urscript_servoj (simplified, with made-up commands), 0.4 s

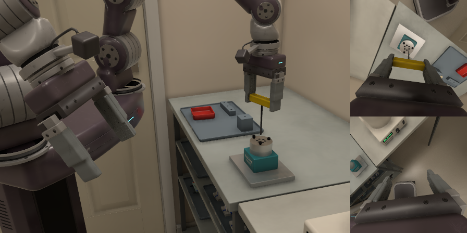R joints 27 -19 7 144 39 30 119, 322 -245 280, 47 11 -87, 8 -99 -8, 94. L joints 7 15 24 94 0 48 50, 444 232 193, -1 0 -100, -84 55 1, 75. Torso joints 696. Base. Camera 601 -594 503, -41 83 -38, 91 41 -7
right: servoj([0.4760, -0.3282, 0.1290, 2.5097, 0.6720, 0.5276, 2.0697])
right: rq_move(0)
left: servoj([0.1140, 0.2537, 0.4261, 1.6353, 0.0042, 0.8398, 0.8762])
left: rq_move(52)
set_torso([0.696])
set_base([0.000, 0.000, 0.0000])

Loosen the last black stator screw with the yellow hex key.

left: servoj([0.1147, 0.2828, 0.4172, 1.6006, -0.0012, 0.8512, -0.0030])
left: rq_move(79)
